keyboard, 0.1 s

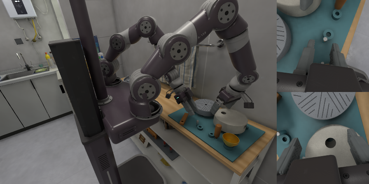R 382 425 566, -10 94 32, 94 -1 34, 91. L 248 438 579, 43 79 -43, -72 2 -69, 32. Base. Camera 529, -5 45 89, 99 11 0

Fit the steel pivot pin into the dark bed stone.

R> d1 w1 q1 L> d1 f2 s2 e1
